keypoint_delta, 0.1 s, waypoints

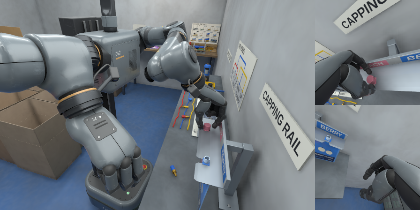R -59 267 188, -1 100 0, 74 1 -67, 13, tips 17 26 123, 25 67 125, 6 44 75, -13 40 67. L 164 299 399, 1 100 0, -97 1 -23, 14, tips 16 -25 123, 25 -67 125, 6 -43 74, -13 -40 67. Base. Camera 1358, 2 51 86, 100 -3 0

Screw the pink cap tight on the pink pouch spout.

R500500500497500504503500498t500500500i500501500m500500500r500500500 L500501500500499501500499501t500500500i500501500m500500500r500500500 B500500500
